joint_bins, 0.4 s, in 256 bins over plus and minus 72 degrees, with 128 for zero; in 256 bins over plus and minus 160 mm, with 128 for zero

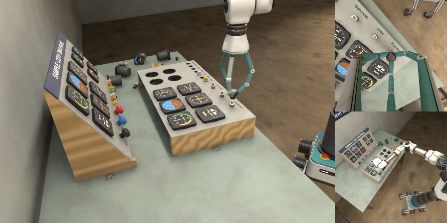R joints 62 56 -75 93 74 -82 -30, 580 -384 947, 0 0 -100, 41 91 0, 25, tips 0 -18 198, 17 10 199, -16 10 199. Torso joints 511. Base. Camera 1369 -91 1392, -68 -51 -53, -55 83 -8

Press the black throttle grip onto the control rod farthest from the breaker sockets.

125 128 128 127 127 134 127 72 128 139 121 115 120 116 142 121 116 128 128 128 128
